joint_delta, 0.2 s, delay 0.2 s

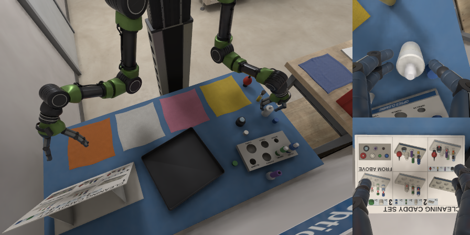R joints 64 12 116 9 -76 -145, 389 -656 1057, 55 0 -83, -8 100 -5, 126, tips 0 -75 146, 12 74 147, -12 74 147. L joints 15 0 107 -25 -75 -141, 488 375 883, 0 0 -100, 58 82 0, 56, tips 0 37 145, 12 -36 147, -12 -36 147. Torso joints 675. Base. Camera 765 -294 1738, -44 15 -88, 37 93 -3

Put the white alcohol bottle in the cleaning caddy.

L500498494499508504491t500495500i500505500m500505500 B500500500
